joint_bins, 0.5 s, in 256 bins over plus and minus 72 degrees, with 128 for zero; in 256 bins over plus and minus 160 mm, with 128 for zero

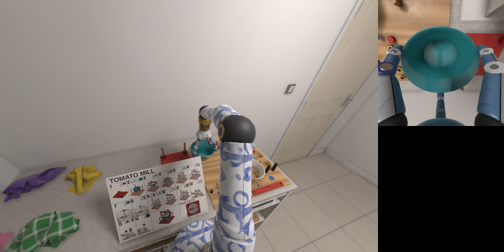R joints 26 31 16 85 -8 65 -68, 552 -127 1051, 0 1 -100, 50 86 1, 142, tips 0 -83 145, 70 39 146, -69 39 147. Torso joints 579. Base. Camera 25 125 1621, 78 -24 -57, -30 -96 0

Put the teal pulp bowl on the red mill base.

109 136 130 114 126 134 147 235 128 128 128 130 129 128 126 129 128 128 128 128 128
